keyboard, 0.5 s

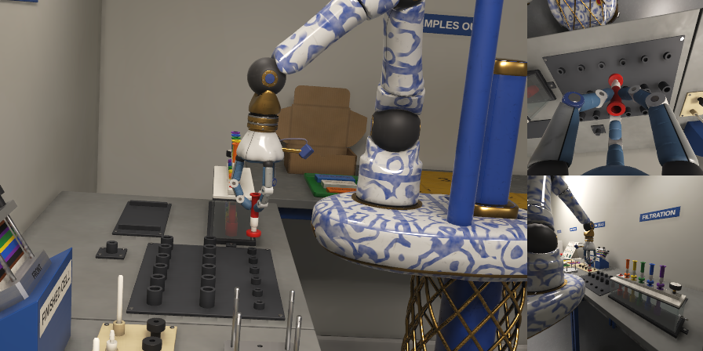R 11 355 1380, -1 100 0, -57 -1 -82, 8, tips 0 -10 144, 10 7 144, -11 7 144. Base. Camera 512, 2 21 98, 100 -7 0

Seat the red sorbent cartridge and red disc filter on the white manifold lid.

> a20 r36 w105 e8 l1 z32
